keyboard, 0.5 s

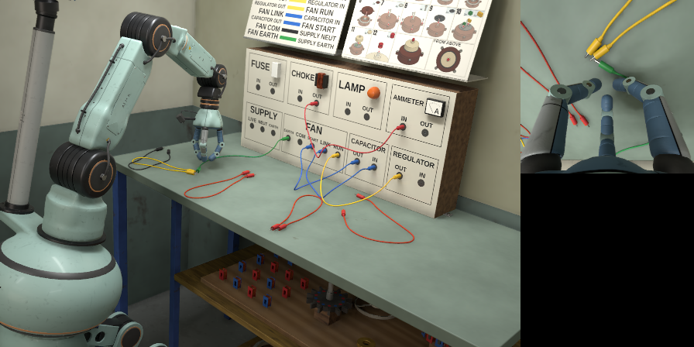R -132 585 1767, -2 98 -20, 12 20 97, 20, tips 0 -18 147, 15 9 147, -16 9 147. Base. Camera 630, 2 34 94, 100 -7 0

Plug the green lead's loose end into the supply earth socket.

> a19 f18 s12 i1
